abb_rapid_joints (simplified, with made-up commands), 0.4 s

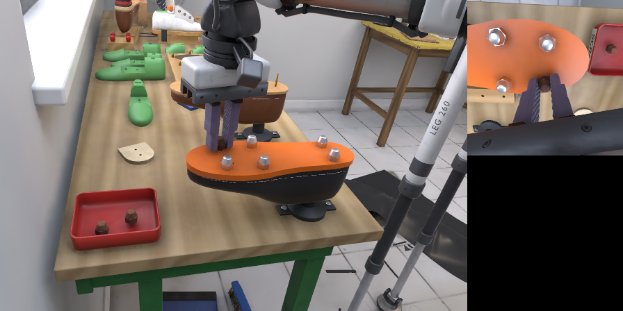R joints -27 111 91 95 69 87 -153, 729 -195 130, 1 0 -100, 100 -7 1, 15. Torso joints 589. Camera 998 189 395, -52 -67 -53, -82 56 10
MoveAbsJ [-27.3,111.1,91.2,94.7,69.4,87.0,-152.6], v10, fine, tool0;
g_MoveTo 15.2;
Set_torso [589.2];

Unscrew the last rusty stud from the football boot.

MoveAbsJ [-27.4,112.1,92.1,94.8,68.3,86.0,-162.4], v10, fine, tool0;
g_MoveTo 26.7;
